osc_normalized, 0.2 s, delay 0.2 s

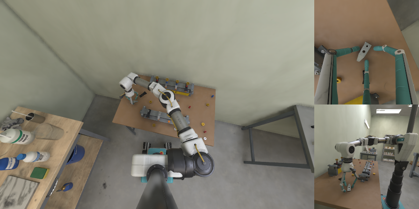R 557 246 12, 0 0 -100, 98 19 0, 52, tips 0 -33 200, 28 16 199, -28 16 199. Base. Camera 60 0 1027, 41 1 -91, 2 -100 0

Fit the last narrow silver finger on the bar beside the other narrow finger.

[0.000, 0.000, 0.000, 0.000, 0.000, 0.000, 0.54, 0.000, 0.016, 0.000, -0.007, -0.004, 0.000, 0.006, -0.003, 0.000, 0.000, 0.000, 0.000]
